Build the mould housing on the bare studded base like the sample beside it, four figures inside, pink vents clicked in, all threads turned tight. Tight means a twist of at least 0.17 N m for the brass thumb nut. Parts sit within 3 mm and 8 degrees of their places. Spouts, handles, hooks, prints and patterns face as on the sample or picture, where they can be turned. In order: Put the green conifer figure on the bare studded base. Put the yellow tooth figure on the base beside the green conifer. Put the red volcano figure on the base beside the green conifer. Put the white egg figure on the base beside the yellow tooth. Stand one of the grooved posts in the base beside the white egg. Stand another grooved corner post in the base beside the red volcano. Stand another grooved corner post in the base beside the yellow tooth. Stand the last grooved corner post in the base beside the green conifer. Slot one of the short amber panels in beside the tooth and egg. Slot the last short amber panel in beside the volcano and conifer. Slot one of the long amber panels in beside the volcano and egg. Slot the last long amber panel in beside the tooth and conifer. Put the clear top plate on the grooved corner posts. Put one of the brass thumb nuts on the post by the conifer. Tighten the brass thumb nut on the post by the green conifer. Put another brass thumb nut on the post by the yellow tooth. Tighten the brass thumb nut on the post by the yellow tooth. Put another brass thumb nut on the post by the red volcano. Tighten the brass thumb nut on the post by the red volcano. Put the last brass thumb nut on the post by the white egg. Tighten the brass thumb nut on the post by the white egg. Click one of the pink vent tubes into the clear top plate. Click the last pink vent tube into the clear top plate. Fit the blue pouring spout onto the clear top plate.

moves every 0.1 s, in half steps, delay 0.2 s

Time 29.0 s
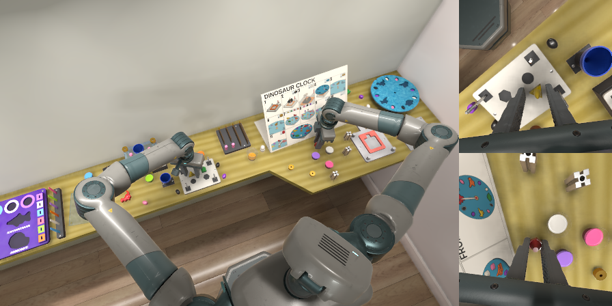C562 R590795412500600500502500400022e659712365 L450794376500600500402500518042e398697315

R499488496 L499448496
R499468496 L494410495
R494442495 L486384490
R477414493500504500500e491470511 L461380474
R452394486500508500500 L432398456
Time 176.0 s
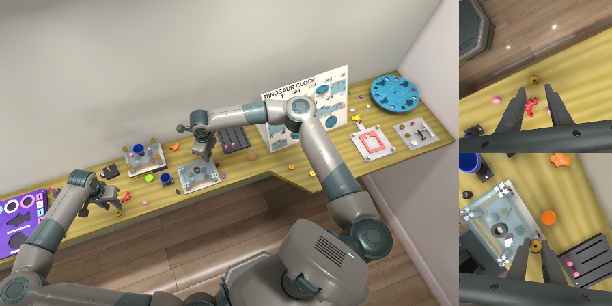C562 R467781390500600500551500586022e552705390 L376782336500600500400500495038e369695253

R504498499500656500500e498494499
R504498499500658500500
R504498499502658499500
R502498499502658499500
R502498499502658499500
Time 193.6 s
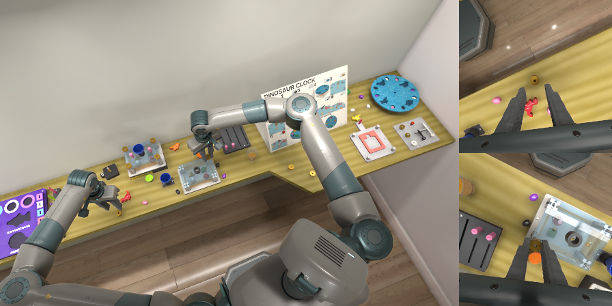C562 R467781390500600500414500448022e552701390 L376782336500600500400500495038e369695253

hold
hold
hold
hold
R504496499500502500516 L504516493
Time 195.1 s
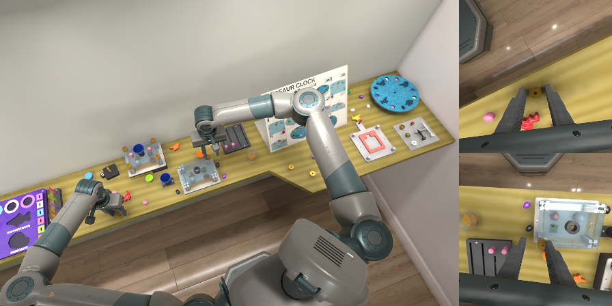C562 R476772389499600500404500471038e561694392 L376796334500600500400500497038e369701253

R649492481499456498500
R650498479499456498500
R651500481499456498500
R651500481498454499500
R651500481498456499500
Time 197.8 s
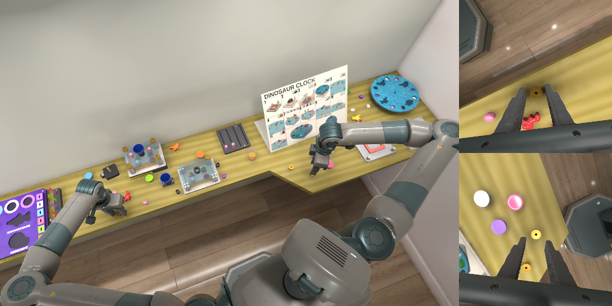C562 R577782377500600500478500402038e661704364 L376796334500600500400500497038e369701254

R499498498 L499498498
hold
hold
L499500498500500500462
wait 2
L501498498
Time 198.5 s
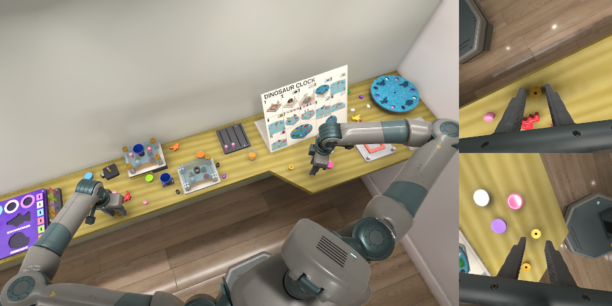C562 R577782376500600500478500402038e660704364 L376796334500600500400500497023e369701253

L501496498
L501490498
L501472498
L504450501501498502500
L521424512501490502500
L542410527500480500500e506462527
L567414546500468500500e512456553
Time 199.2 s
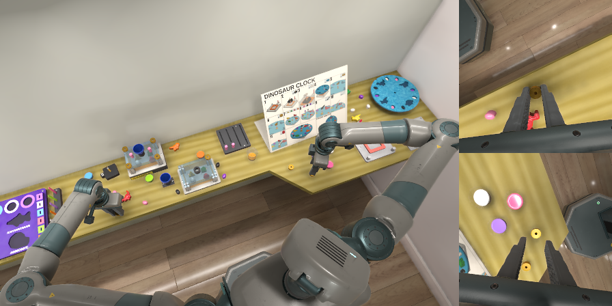C562 R577782377500600500478500402038e660704364 L376791334500600500400500496022e369699252

L586432561500460500500
L599454570500454500500
L603470575500452500500
L605480575499452498500
L605486575499450498500e534478605
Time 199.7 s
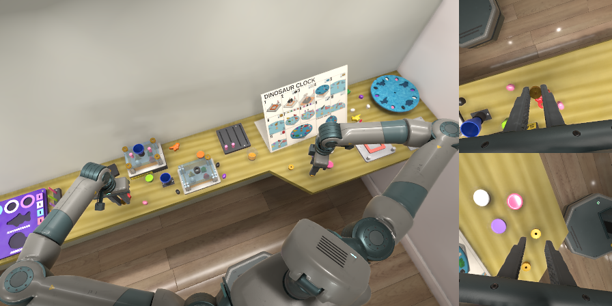C562 R577782377500600500478500402038e660704364 L388779343499600500403500477022e371693261

L605488575500450500500
L605486576502450499500
L607488576502450499500
L605488575502450499500
L605488575500450500500e559484603
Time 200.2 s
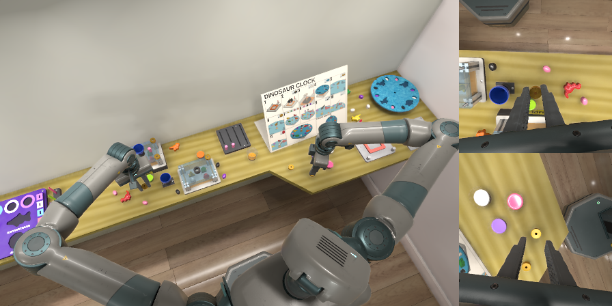C562 R577782377500600500478500402038e660704364 L408776357500600499415499447022e377688280

L605488575500450500500e565484603
L605488575500450500500e568484598
L600492572502452499500e569492594
L580504557502462499500e556500575
L556518539502466499500
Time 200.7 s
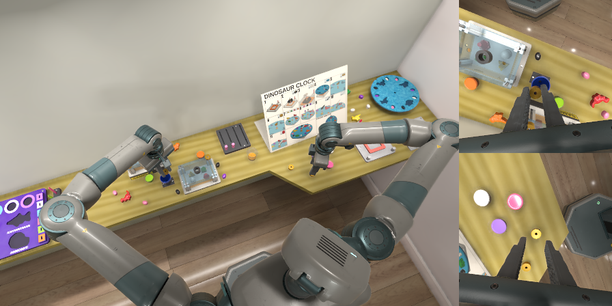C562 R577782377500600500478500402038e660704364 L430774373500600499440499420022e391685303

L531520520502446499500
L512514507500416500500
L504506499500390500500
L501500498500376500500
L501498498500370500500e510482505
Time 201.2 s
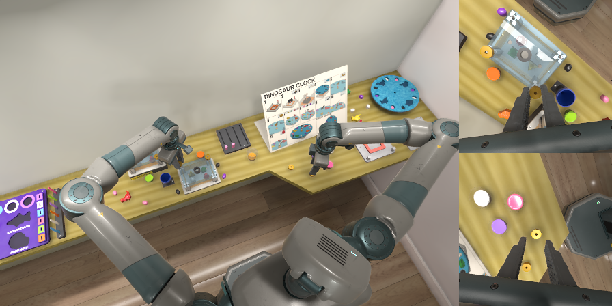C562 R577782377500600500478500402038e660704364 L439776380500600500473500404022e396685310

L501498498500374500500
L499498496500406500500
L499498498500444500500
L497498497
hold
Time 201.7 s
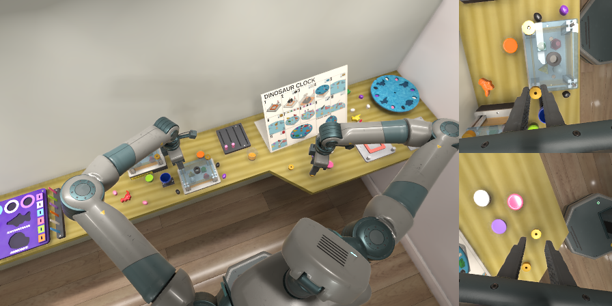C562 R577782377500600500478500402038e661704364 L439776380500600500544500410022e398682310

hold
hold
L499498498500488500500
L499500498500476500500
L499502498502468499500
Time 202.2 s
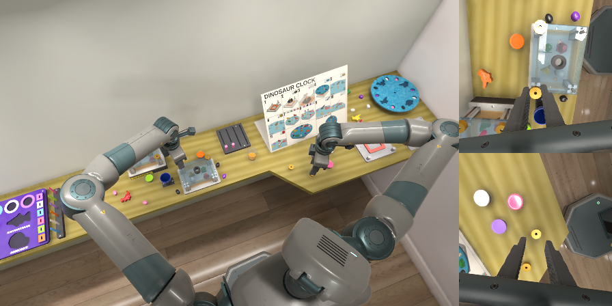C562 R577782377500600500478500402038e661704364 L439776380500600500553499415022e398682310

L499502498502466501500
L499504496502474501500
L499506496
L499510496500494500500
L499514498
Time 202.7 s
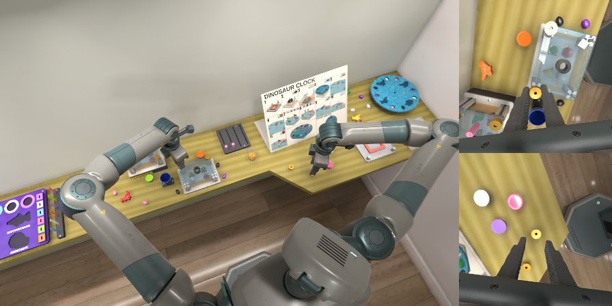C562 R577782377500600500478500402038e661704364 L439777380500600500568500427022e398681310

L499516498
L499514498
L499510496
hold
hold
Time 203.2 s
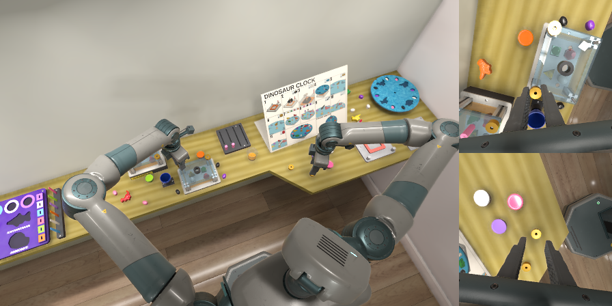C562 R577782377500600500478500402038e661704364 L439780380500600500569500428022e398683311

L499502496500514500500
L499502496500536500500
L499502498500574500500
L499502498500610500500e496516499
L499502498500636500500
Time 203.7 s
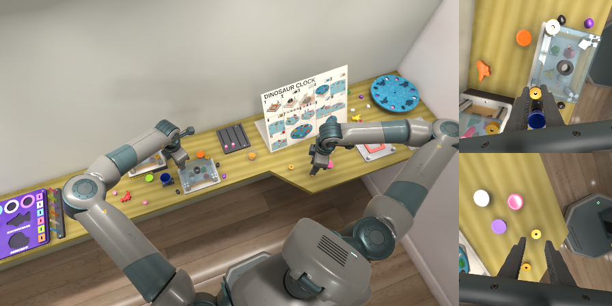C562 R577782377500600500478500402038e660704364 L439780380500600500565500424022e398683311

L499502498500650500500
L499502498500656500500
L499502498500658500500
L499502498500660500500e496520501
L499502498500660500500
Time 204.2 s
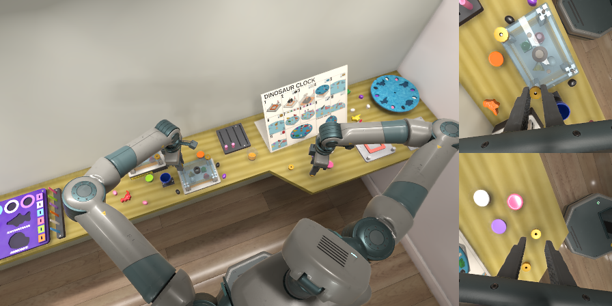C562 R577782377500600500478500402038e660704364 L439780380500600500488500401022e397686311

L499502498500660500500
L499502498500658500500
L500502500500658500500
L500502500500658500500e499518502
L500500500500660500500
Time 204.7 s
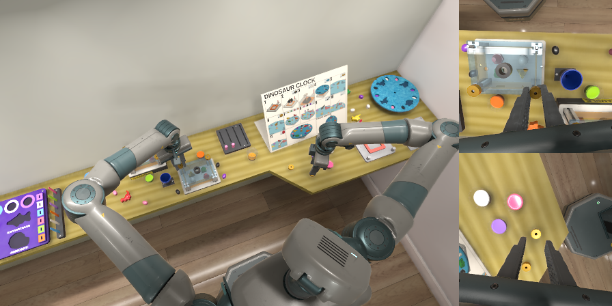C562 R577782377500600500478500402038e660704364 L439780380500600500408500460022e395690310

L500500500500660500500
L500500500500660500500
L502500499500658500500e498516501
L502500499500658500500
L502500499502658499500
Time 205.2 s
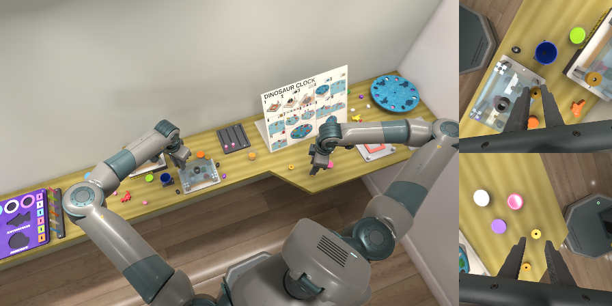C562 R577782377500600500478500402038e660704364 L439780380500600500425500567022e394694310

L502500499500660500500e501514504
L502500499500660500500
L502500499500660500500
L501500498500658500500e501510502
L501500498500658500500
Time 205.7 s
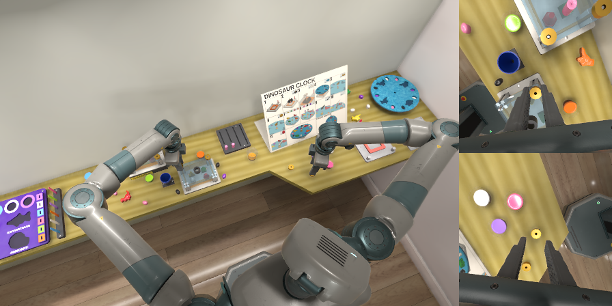C562 R577782377500600500478500402038e660704364 L439780380500600500519500598022e394696309

L501500498500658500500
L501500498500658500500
L501500498500658500500e501510502
L501500498500658500500
L501500498500650500500
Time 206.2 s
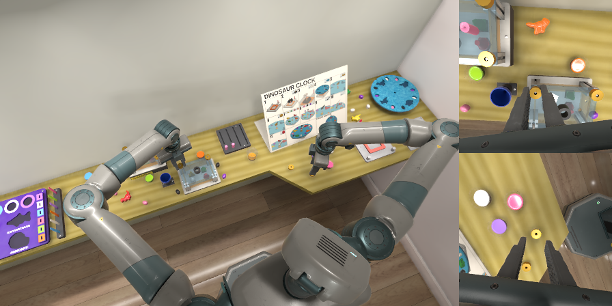C562 R577782377500600500478500402038e661704364 L439780380500600500594500533022e393697309

L501500498500612500500
hold
L501500496500530500500
hold
hold
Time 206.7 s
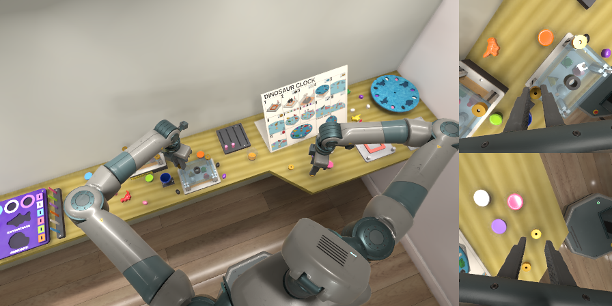C562 R577782377500600500478500402038e661704364 L439780380500600500590500457022e393699309

hold
hold
L499500496500454500510
L499498496498406501500e506494506
L499498498500366500500
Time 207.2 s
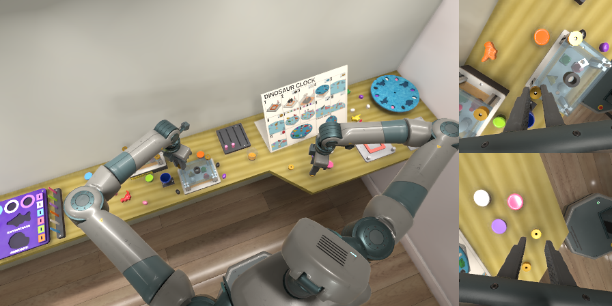C562 R577782377500600500478500402038e661704364 L439780380500600501589500454022e393699309

L499496498500350500500
L499498498500346500500e506490506
L499496498500344500500
L499498498500342500500
L499498498500340500500
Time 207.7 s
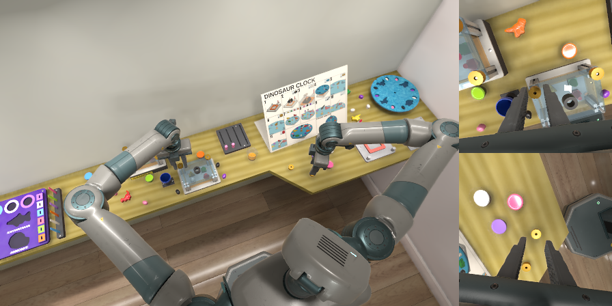C562 R577782377500600500478500402038e661704364 L439781380500600500592500538032e394697310

L499500496500340500500e502492501
L499498498502342499500
L499498496502342499500
L499498498502342499500
L497498497500340500500e506488505
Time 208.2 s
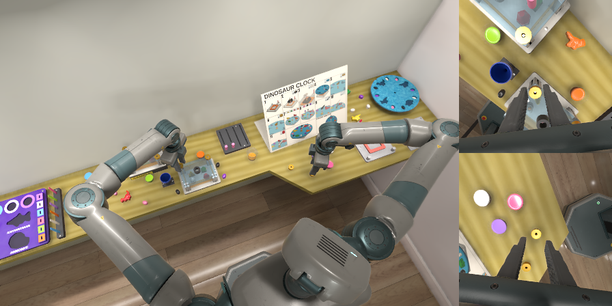C562 R577782377500600500478500402038e660704364 L439780380500600500513500599032e394695310

L499498498500340500500
L499498498500342500500
L499498498500342500500
L499498496500342500500e505488503
L499498496500342500500
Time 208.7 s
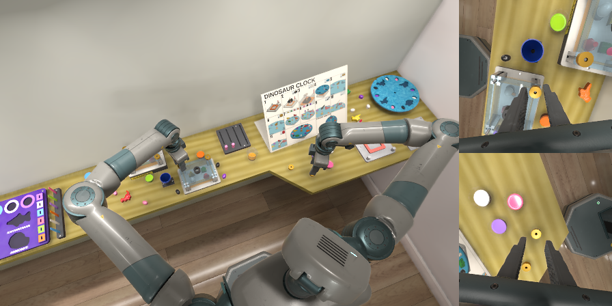C562 R577782377500600500478500402038e660704364 L439780380500600500421500561032e395693310

L499498496500342500500
L499498498501342502500e508486506
L499498498501340502500
L499498498501340502500e511480507
L499498496500340500500
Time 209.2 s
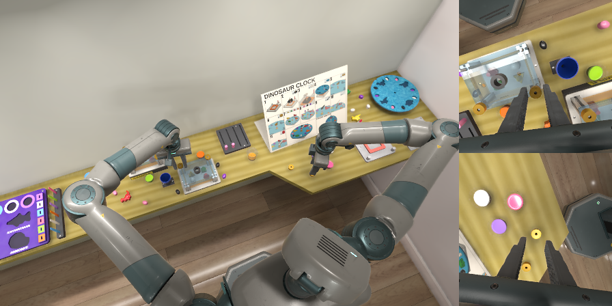C562 R577782377500600500478500402038e661704364 L439780380500600500407500462032e396690310

L499498498502342499500
L499498496502342499500
L499498496500342500500e510480505
L499498498500342500500
L499498498500350500500
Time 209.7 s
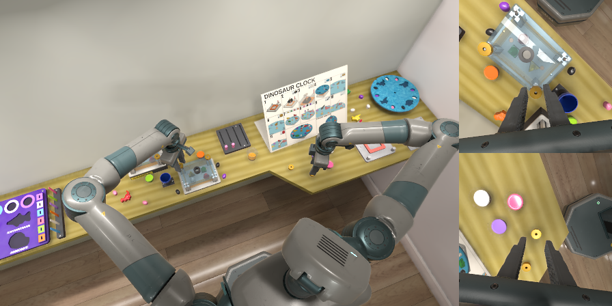C562 R577782377500600500478500402038e661704364 L439780380500600500476500403032e396687310

L499498498500388500500
L499498498500432500500
hold
hold
hold
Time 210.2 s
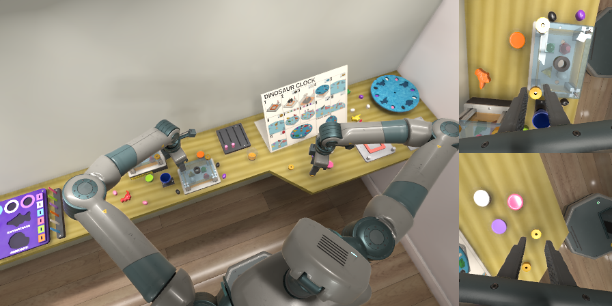C562 R577782377500600500478500402038e660704364 L439780380500600500560500420032e398683311

hold
L499500496500504500469
L499500496500514500500
L499500496500554500500
L499500496500596500500
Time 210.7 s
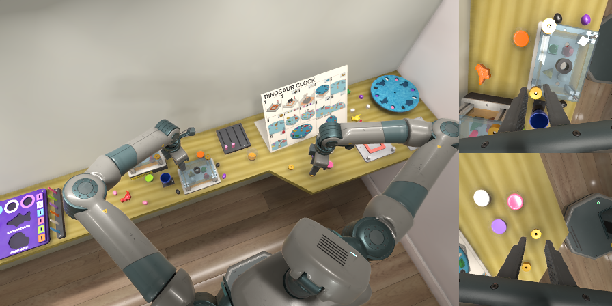C562 R577782377500600500478500402038e660704364 L439780380500600500562500422024e398683311

L499500496500630500500
L499500496500648500500e496518501
L499500498500654500500
L499500498500656500500
L499500498500658500500
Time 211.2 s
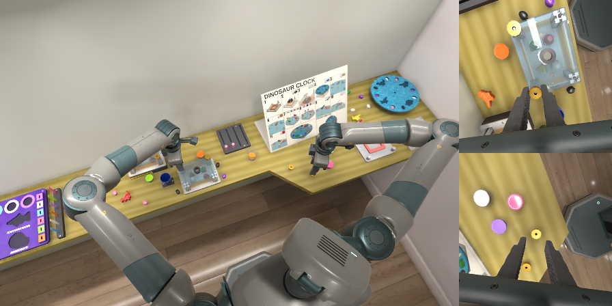C562 R577782377500600500478500402038e660704364 L439780380500600500499500400023e397686311

L498500499500658500500
L498500499500658500500
L499500498500658500500e499516502
L500500500500658500500
L500500500500658500500
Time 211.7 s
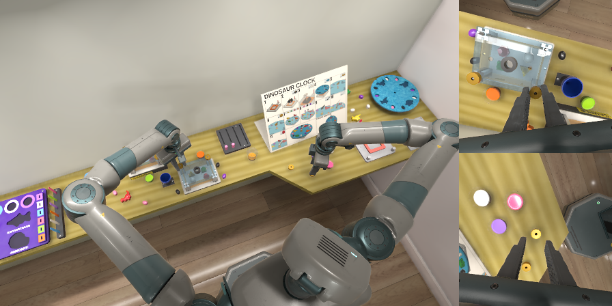C562 R577782377500600500478500402038e660704364 L439780380500600500419500441023e396689310

L500500500500658500500
L500500500500658500500
L500500500500658500500e502516506
L500500500500658500500
L502500499500658500500
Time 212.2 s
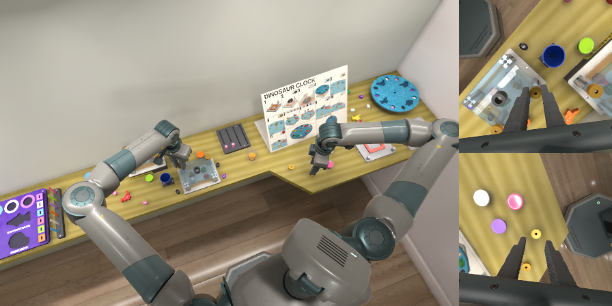C562 R577782377500600500478500402038e660704364 L439780380500600500413500550023e394693310

L502500499500658500500
L502500499500658500500e501514504
L502500499500658500500
L501500498500658500500
L501500498500658500500
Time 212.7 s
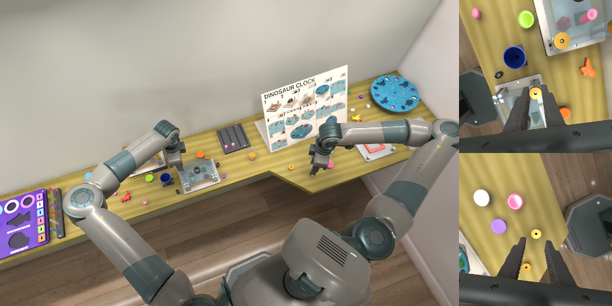C562 R577782377500600500478500402038e660704364 L439780380500600500499500600023e394695309

L501500498500658500500e504510507
L501500498500658500500
L501500498500658500500
L501500498500658500500
L501500498500658500500
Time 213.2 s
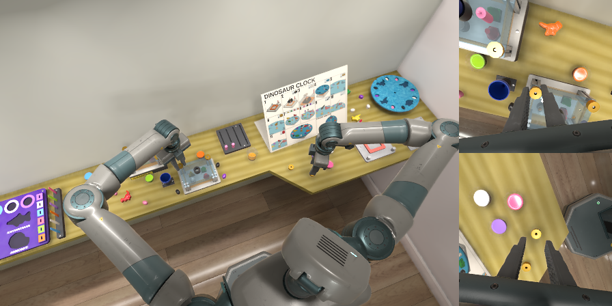C562 R577782377500600500478500402038e661704364 L439781380500600500586500552023e393697309

L501500496500650500500e504506505
L501500496500612500500
L501500496500568500500
hold
hold
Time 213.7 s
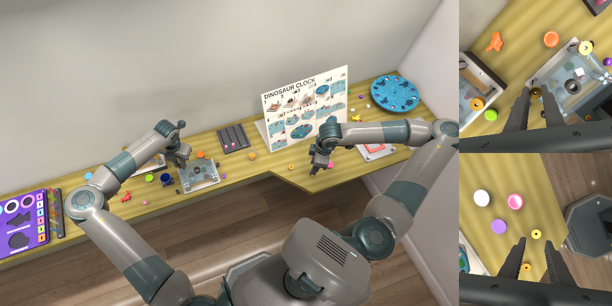C562 R577782377500600500478500402038e661704364 L439781380500600500594500466023e393698309

hold
hold
L499500496500452500510
L499500496500406500509
L499500496500366500500
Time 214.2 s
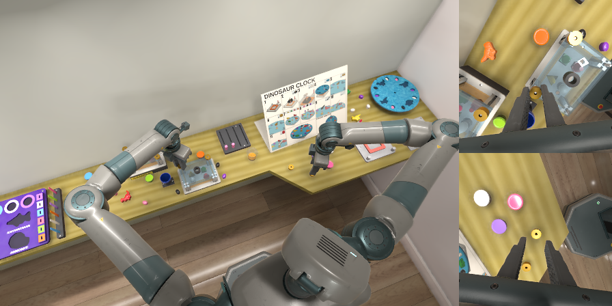C562 R577782377500600500478500402038e661704364 L439781380500600500589500454023e393698309

L499498498500350500500
L499496498500344500500e506490506
L499498498500342500500
L499496498500342500500
L499498496500342500500
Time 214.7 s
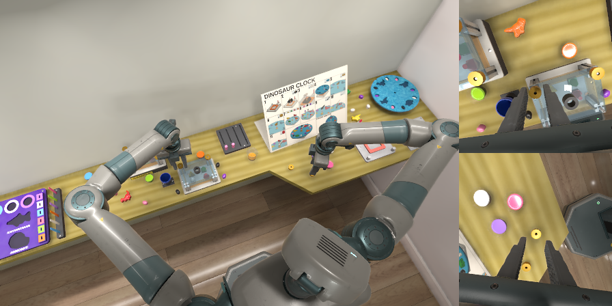C562 R577782377500600500478500402038e661704364 L439781380500600500596500528032e394698309

L499498496500342500500
L499498496500342500500e506490506
L499498498500342500500
L499498498500342500500
L499500498501340502500
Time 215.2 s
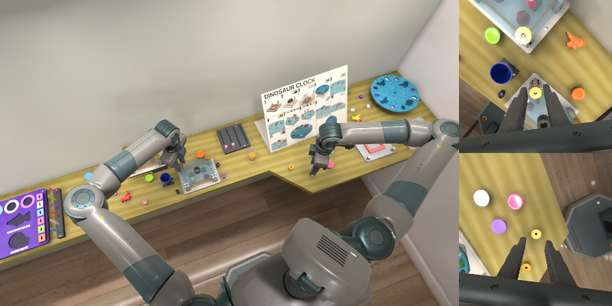C562 R577782377500600500478500402038e661704364 L439781380500600500514500599032e394695310

L499498496501340502500e505486503
L499498498502340501500
L499498498502342499500
L499498496502342499500
L499498496500342500500e506490505
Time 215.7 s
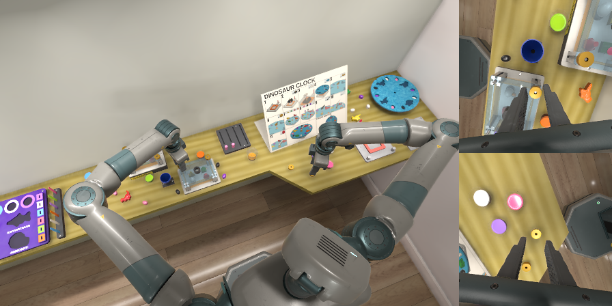C562 R577782377500600500478500402038e660704364 L439781380500600500421500561032e395693310

L499498496500342500500
L499498498500342500500
L499498498500342500500e508484506
L499498498500340500500
L499498498500340500500
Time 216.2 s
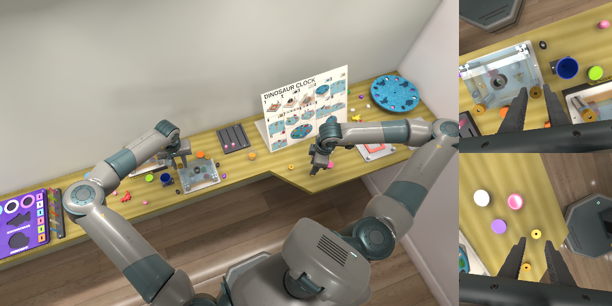C562 R577782377500600500478500402038e661704364 L439781380500600500404500473032e395691310

L499498498501342502500
L499498498501342502500e510480505
L499500496500342500500
L499498496500342500500
L499498496500348500500
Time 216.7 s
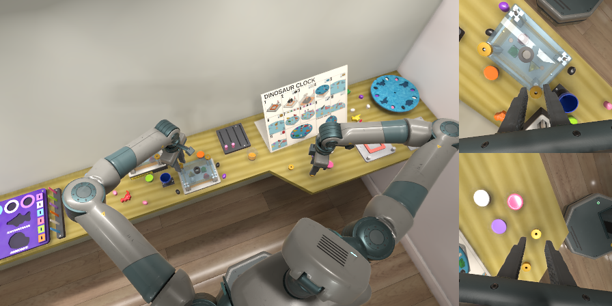C562 R577782377500600500478500402038e660704364 L439781380500600500486500401032e397687311

L499498498500388500500
L499498496500432500500
hold
L499498498
hold
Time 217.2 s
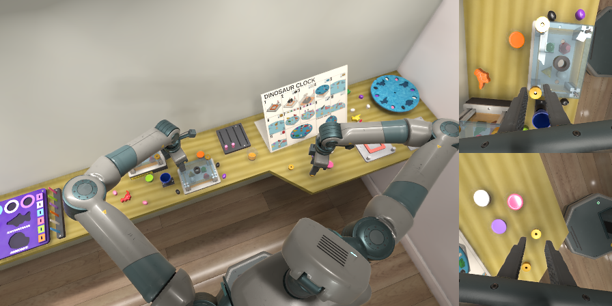C562 R577782377500600500478500402038e660704364 L439781380500600500560500420032e398684311

hold
L499498498500504500468
L499498496500514500500
L499498496500552500500e501504502
L499498496500596500500
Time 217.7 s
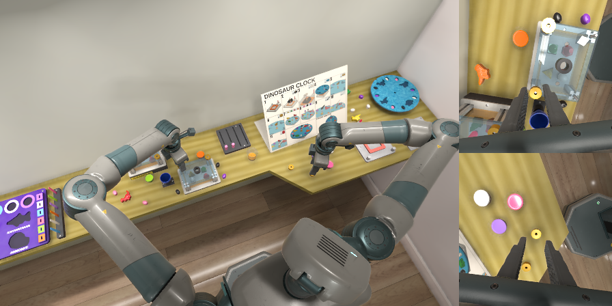C562 R577782377500600500478500402038e660704364 L439781380500600500562500421022e398684311

L499498496500630500500
L499498498500648500500
L499498498500654500500
L499498498500656500500e496520499
L499498498500658500500
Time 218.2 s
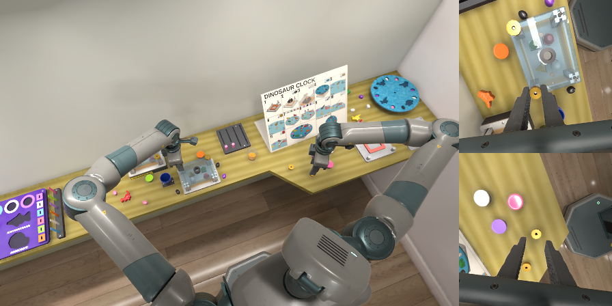C562 R577782377500600500478500402038e661704364 L439781380500600500509500400021e397686311

L499498498500658500500
L499498498500658500500
L499498498500658500500e496518499
L499498498500658500500
L499498498500658500500
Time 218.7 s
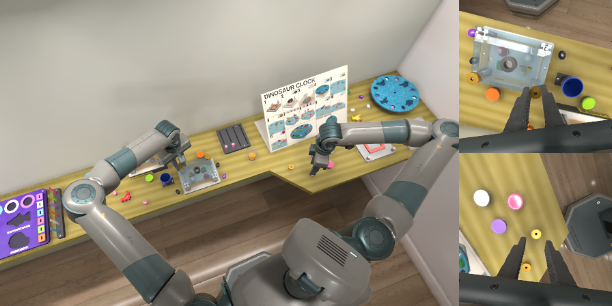C562 R577782377500600500478500402038e661704364 L439781380500600500413500450021e395691310

L499498498500658500500
L499498498500658500500e502514506
L499498498498658501500
L499498498498658501500
L501498498498658501500
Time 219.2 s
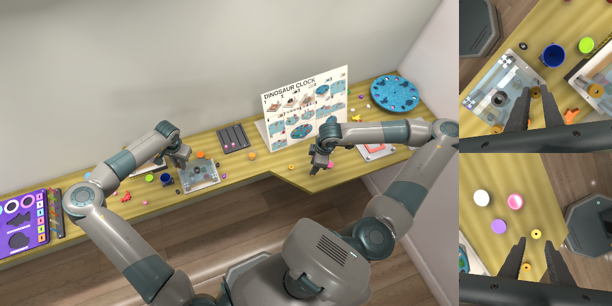C562 R577782377500600500478500402038e661704364 L439781380500600500413500550021e394693310

L501498498500658500500e501512504
L501498498500658500500
L501498498500658500500
L501498498498658501500
L501498498498658501500
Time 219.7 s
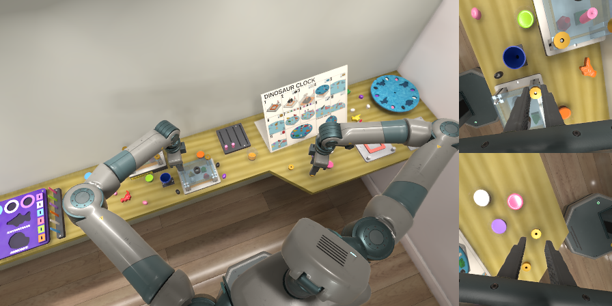C562 R577782377500600500478500402038e661704364 L439781380500600500499500600021e394695309

L501498498498658501500e504512507
L501498498498658501500
L501498498498658501500
L501498498498658501500e504508505
L501498496500658500500
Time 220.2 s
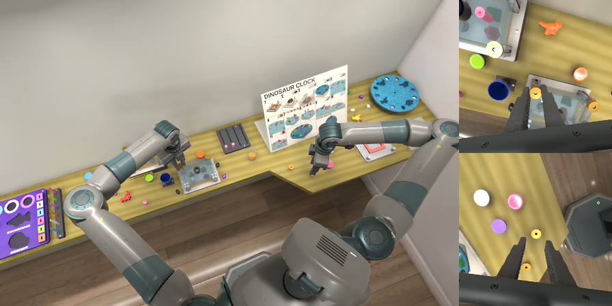C562 R577782377500600500478500402038e661704364 L439781380500600500586500551021e393698309

L501498496500650500500
L499498496500612500500
L499498496500568500500
hold
hold
